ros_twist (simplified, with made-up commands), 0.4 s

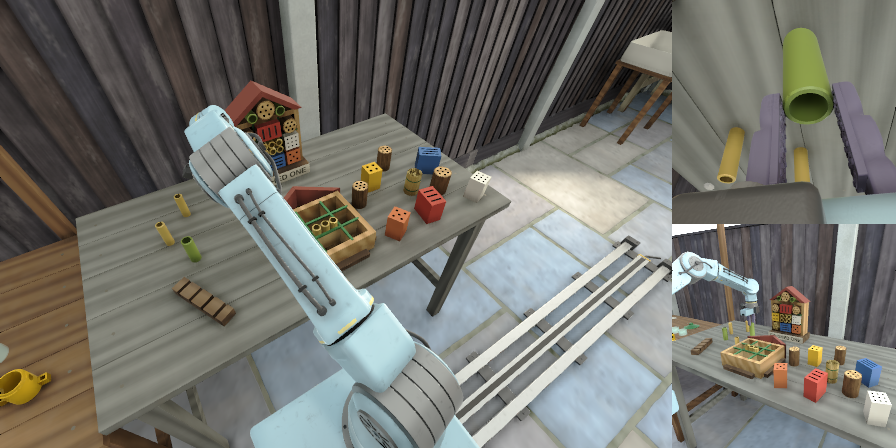R 734 33 118, 1 0 -100, -100 -2 -1, 28. Base. Camera 7 143 716, 57 -35 -74, -53 -85 0

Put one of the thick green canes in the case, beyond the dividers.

twist: {linear: {x: -0.019, y: -0.052, z: 0.138}, angular: {x: 0.00, y: 0.00, z: 0.00}}
gripper: {position: 0.017}
cmd_vel: {linear: {x: 0.000, y: 0.000}, angular: {z: 0.000}}
